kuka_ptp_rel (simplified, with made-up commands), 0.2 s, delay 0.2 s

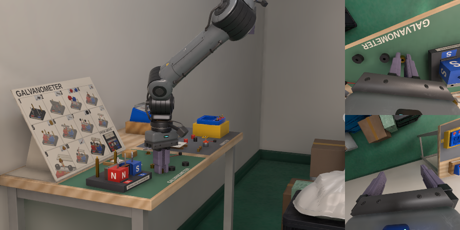R joints -30 108 15 103 -70 11 112, 392 -525 427, 0 0 -100, 0 100 0, 94. L joints -7 46 -22 70 -46 -32 40, 274 469 14, 0 1 -100, 40 92 0, 15. Torso joints 727. Base. Camera -483 1720 452, 49 -85 -18, -87 -50 1

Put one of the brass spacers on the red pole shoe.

L: PTP_REL {A1 -1.42, A2 3.82, A3 0.62, A4 5.23, A5 -2.90, A6 0.41, A7 -0.62}
L: GRIP(0.4)
